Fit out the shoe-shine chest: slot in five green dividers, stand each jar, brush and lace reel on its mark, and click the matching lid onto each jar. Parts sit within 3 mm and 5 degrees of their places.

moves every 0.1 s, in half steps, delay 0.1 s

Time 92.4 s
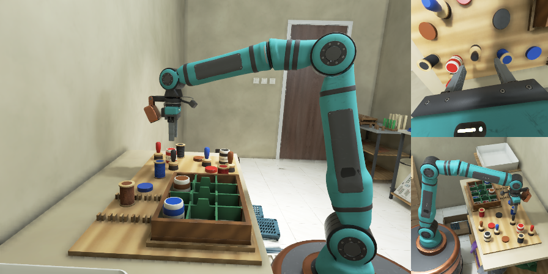C512 R469552502500600500497500400064

R474536627
R479546607
R484548577
R493540542
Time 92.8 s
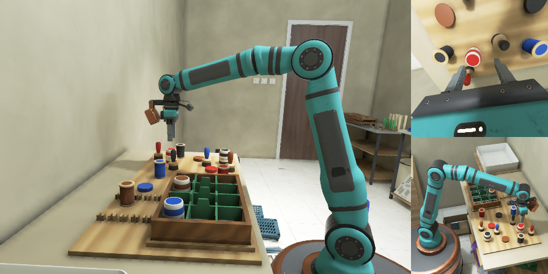C512 R465558522501600500497500400064

R499522516
hold
hold
hold
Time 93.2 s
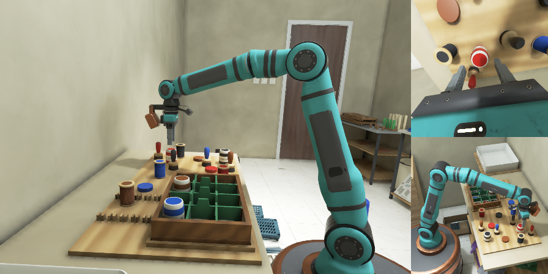C512 R464562525500600500497500400064

hold
hold
hold
R502496496
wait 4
